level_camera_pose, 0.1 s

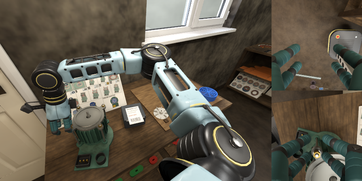R -269 382 270, -15 99 -6, -39 0 92, 18, tips 18 -17 131, 19 17 131, -19 17 131, -19 -17 131. L -450 334 -227, 0 100 0, 65 0 76, 56, tips 19 36 131, 19 -36 131, -19 -37 131, -19 36 131. Base. Head -49 37. Camera 575, 0 61 79, 100 0 0
R433596318485599494461500592018t500500500i500500500m500500500r500500500 L387583193500600500565500576056t500500500i500500500m500500500r500500500 B500500500 E500500

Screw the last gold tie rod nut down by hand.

R435596315493599485411500545018i500499500 E501500
